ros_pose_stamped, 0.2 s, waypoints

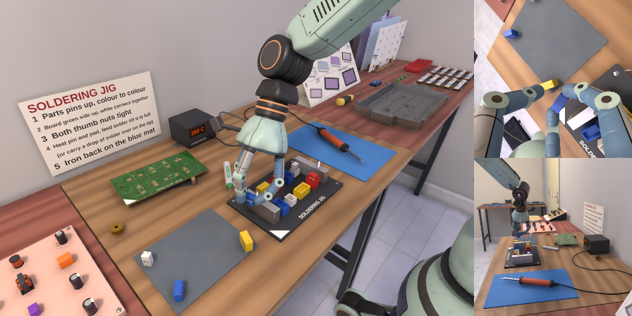R 334 176 916, -5 47 -88, 10 -87 -48, 28, tips 0 -21 146, 19 11 147, -19 11 147. Base. Camera 81 491 1269, 55 -62 -56, -76 -65 -2
pose: {position: {x: 0.3336, y: 0.1759, z: 0.9156}, orientation: {x: -0.968, y: -0.055, z: 0.011, w: 0.246}}
gripper: {position: 0.0277}
thumb: {thumb_x: 0.0000, thumb_y: -0.0213, thumb_z: 0.1465}
index: {index_x: 0.0195, index_y: 0.0106, index_z: 0.1471}
middle: {middle_x: -0.0192, middle_y: 0.0108, middle_z: 0.1466}
base: {forward: 0.0000, left: 0.0000, turn_left: 0.000}

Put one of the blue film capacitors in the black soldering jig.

pose: {position: {x: 0.3405, y: 0.1215, z: 0.9145}, orientation: {x: -0.970, y: -0.025, z: 0.005, w: 0.240}}
gripper: {position: 0.0131}
thumb: {thumb_x: 0.0000, thumb_y: -0.0213, thumb_z: 0.1457}
index: {index_x: 0.0145, index_y: 0.0106, index_z: 0.1451}
middle: {middle_x: -0.0155, middle_y: 0.0101, middle_z: 0.1451}
base: {forward: -0.0003, left: 0.0000, turn_left: 0.000}
